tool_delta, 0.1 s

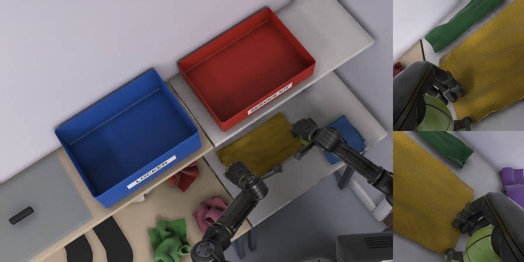R 193 1912 718, 0 100 0, -54 0 84, 32, tips 15 23 124, 21 70 125, 4 70 125, -12 70 122, -27 72 109. L -21 1911 578, 0 100 0, 54 0 -84, 31, tips 15 -24 124, 21 -70 126, 4 -70 125, -13 -71 122, -28 -72 109. Base. Camera 1932, -9 92 37, 100 10 0

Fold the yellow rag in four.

R499500502500500500501t500500500i500500500m500500500r500500500l500500500 L500500503t500500500i500500500m500500500r500500500l500500500 B500500500
